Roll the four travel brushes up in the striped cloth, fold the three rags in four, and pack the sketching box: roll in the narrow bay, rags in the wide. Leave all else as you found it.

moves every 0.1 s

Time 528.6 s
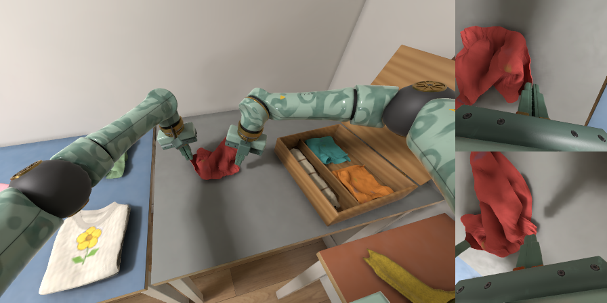C546 R508614348482598502596518479000e582544317 L466619358520598502403520485002e433561288 E486546

hold
hold
R500500500500493499510
R501500500501486497513
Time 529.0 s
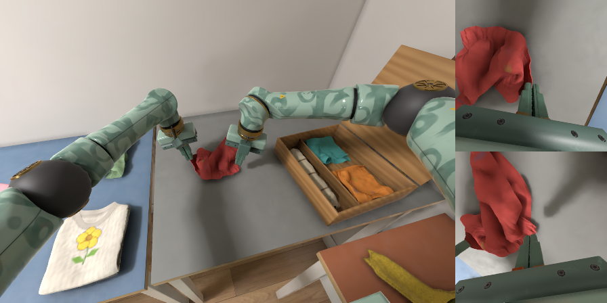C546 R508614348483599502597517482011e582544317 L466619358520598502403520485002e433561288 E486546

R501501499501482496500
R501502499501482496506
R501502499501482497500
R501502499501482497506
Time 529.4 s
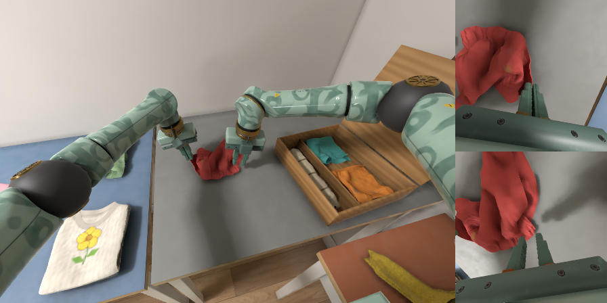C546 R509615348488599499599512507019e579543318 L466619358520598502403520485002e433561288 E486546

R501503499501482496500
R501503500501482496507
R501504499501482496500
R501504499501482497506
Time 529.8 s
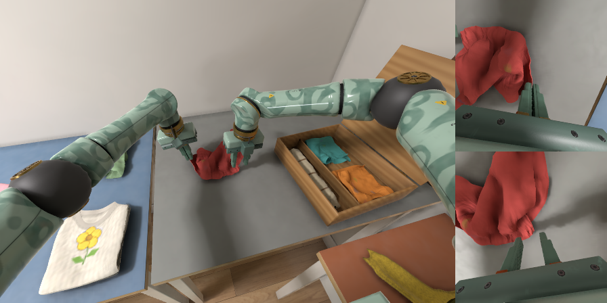C546 R509617348494600498594506533032e575541319 L466619358520598502403520485002e433561288 E486546

R500504499501482497500
R500505499501483497500
R500508498501489498500
R500510499
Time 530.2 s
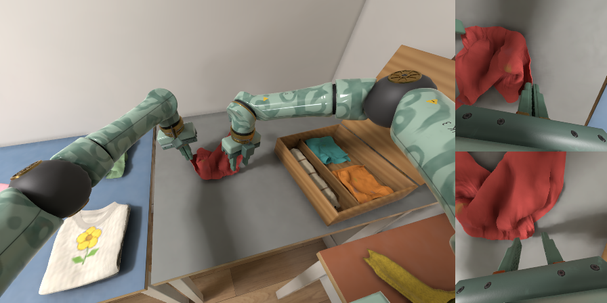C546 R509619348498600499585502553038e573541319 L466619358520598502403520485002e433561288 E486546

R500512498
R500512499
R500510499
R499507499500500500495
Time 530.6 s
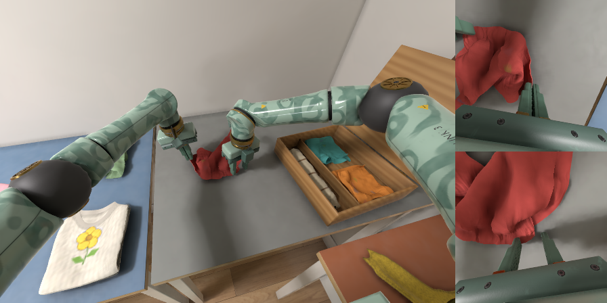C546 R509624348498600499584502554038e572544319 L466619358520598502403520485002e433561288 E486546

R499504499
R498502498500500500495
R498500498
R497500497500500500495
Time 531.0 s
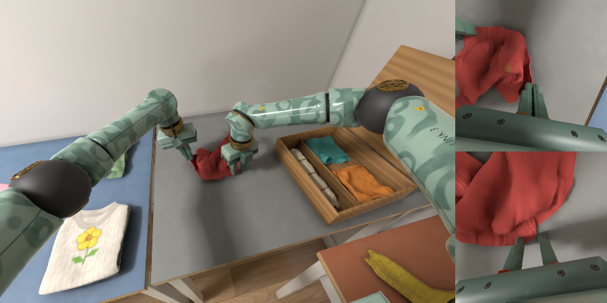C546 R508625348498600499584502554028e571545319 L466619358520598502403520485002e433561288 E486546

hold
R498500498500500500495
hold
R499500498500500500495
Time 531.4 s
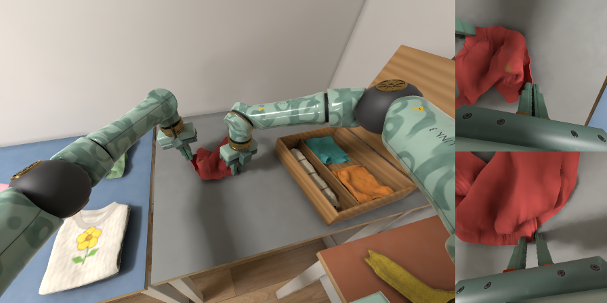C546 R508625347498600499584502554018e571545319 L466619358520598502403520485002e433561288 E486546

R499500498
R498500499500500500497
R498500499
R498500499500500500495
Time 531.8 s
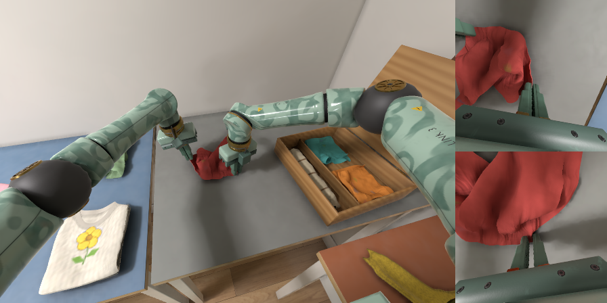C546 R507625347498600499584502554009e570545320 L466619358520598502403520485002e433561288 E486546

R498500498500500500495
R498500498
hold
hold
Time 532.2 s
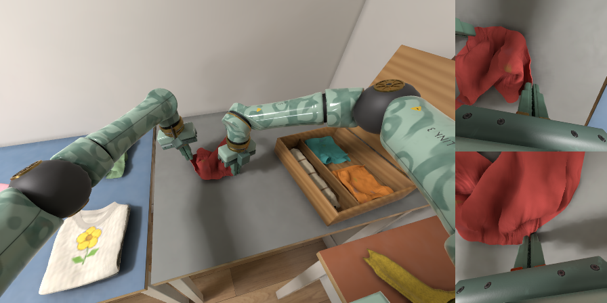C546 R506625346498600499584502554002e570545320 L466619358520598502403520485002e433561288 E486546

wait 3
R500498499
R500495499 L500499499
R500492500 L500498499
R500490500500501500500 L499496499500499500500
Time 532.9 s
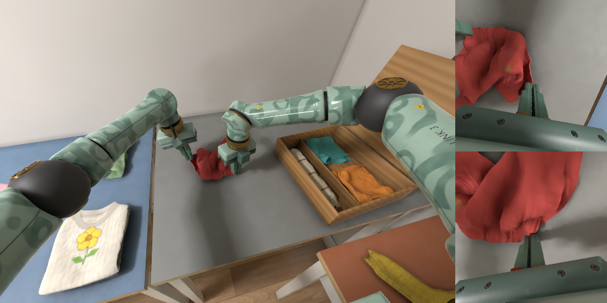C546 R506623346498600499584502554002e570544320 L466618358520598502403520485002e433561287 E486546

R501487499500505501500 L499492498500495501500
R502483499499510502500 L499489497499490501500
R504481500498512503500 L498485495499487502500
R504480501498512503500 L497483494499487502500
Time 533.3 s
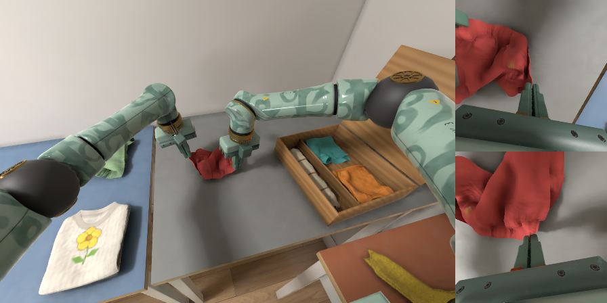C546 R507616346495600497591506542002e573541319 L466614356517598504406518471002e429560287 E486546

R504482501498512502500 L497484495498487501500
R503483501498513502500 L497486495498487501500
R504485501499514502500 L498487495498486501500
R504485502499514502500 L498487495497486501500
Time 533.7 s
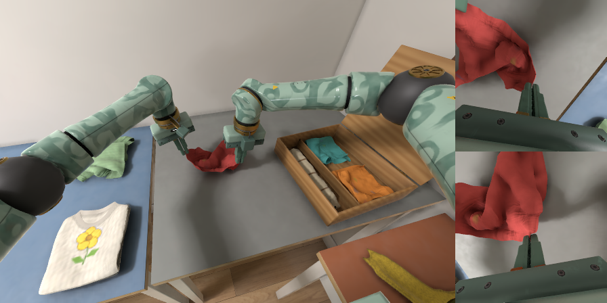C546 R509610346491600497597509523002e577539318 L464608354515599505413516453002e424558287 E486546

R504485502498514502500 L499486495497487500500
R504486503498514502500 L498488495497487501500
R504488503498514502500 L498489495497486501500
R504489503499513502500 L498489496498487501500
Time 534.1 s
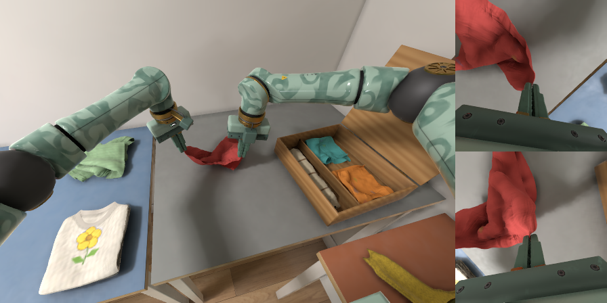C546 R510604348487599496599513503002e581537317 L464603353514599504424513436002e422555287 E486546

R503493502499508501500 L499493497499492500500
hold
hold
L500499500
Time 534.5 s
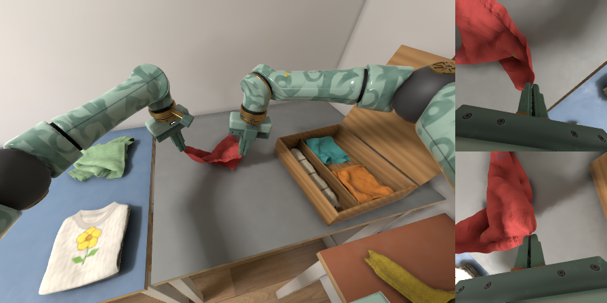C546 R511603348487599496599513498002e582537317 L463602352514599504427512433002e421554287 E486546

hold
R500494501500504501500 L500493499500496500500
R499485504500510502500e504491498 L498485499500490499500
R499478506500515503500 L497479499500485499500
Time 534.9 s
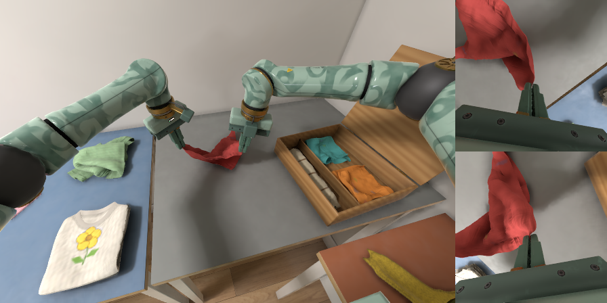C546 R511599350484599497598515489002e582536317 L463598352514599505434513426002e420552287 E486546

R499475507499516504500 L497477499500484499500
R499476508499516504500 L498477499500484499500
R499476508499516504500 L498477500500484498500
R499476508499517503500 L497477500499484498500
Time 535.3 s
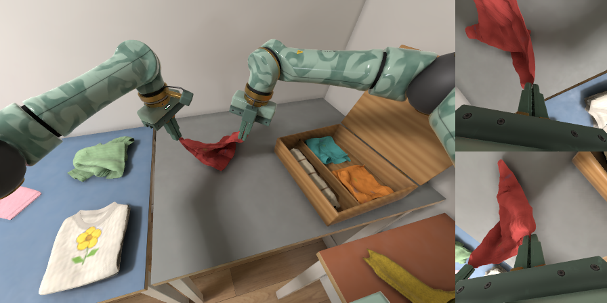C546 R510590353479598500592520467002e584532316 L462589352515599508453514413002e417547286 E486546

R499475508499516503500 L498477500499484499500
R499475509498516504500 L498476500500484499500
R499476509498517504500 L498476500500485498500
R498475510498518504500 L497475501500485498500
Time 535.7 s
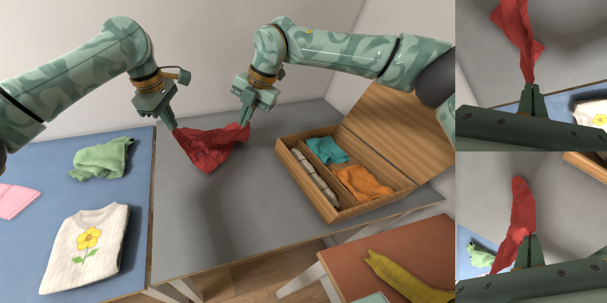C546 R510579357474597503580523445002e585529315 L461579352515598511474515405002e415541286 E486546

R498473512497518504500 L497474502500485498500
R498473512497517504500 L498474502500485498500
R498474511497517504500 L498475502501485498500
R498475510498517504500 L498476502501485498500
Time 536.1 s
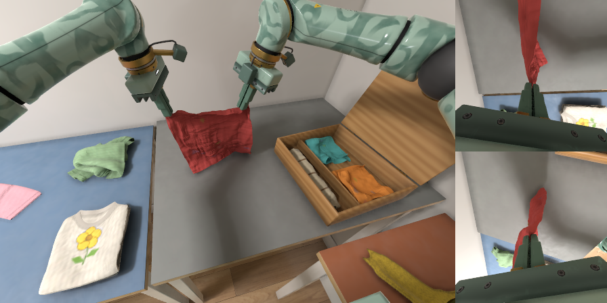C546 R509568362469595506562525426002e584526315 L460569354515598515496516401002e415534286 E486546

R499477510498518504500 L498477503500485498500e501481497
R499479510498516504500 L499479503500487498500
R499481509497514504500 L499480503502491499500
R499482507497512504500 L498482502503493500500
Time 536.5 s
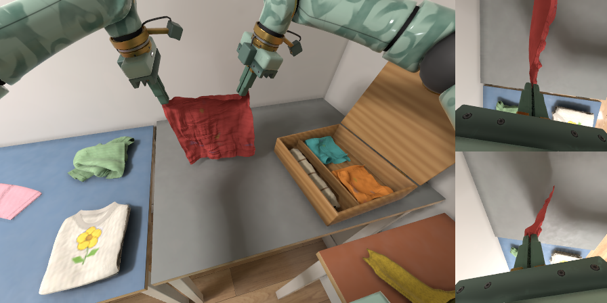C546 R508560366466594510543524413002e582523315 L459560355514597519513517402002e415527285 E486546

R499483507498511503500 L498483503503493500500
R499483507498511503500 L498484503502493500500
R499484506498512503500 L499485503502493500500
R500486506497512503500 L498486503502493500500
